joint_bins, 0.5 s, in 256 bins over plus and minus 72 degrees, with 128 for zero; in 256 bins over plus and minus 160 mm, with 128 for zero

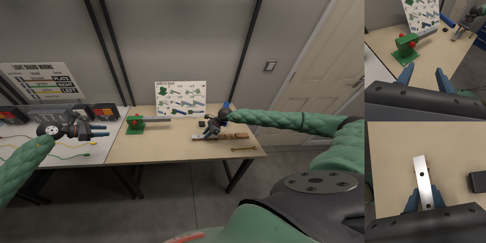R joints 34 78 -56 116 -90 52 -42, 612 -410 35, 17 45 -88, 94 -34 1, 30. L joints 32 47 -32 110 -86 61 -40, 750 181 181, 23 -82 -53, -96 -27 0, 55. Torso joints 711. Camera 138 -35 678, 69 -29 -66, -39 -92 0

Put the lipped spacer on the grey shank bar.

131 128 128 129 129 131 130 47 128 128 128 128 128 128 128 127 128
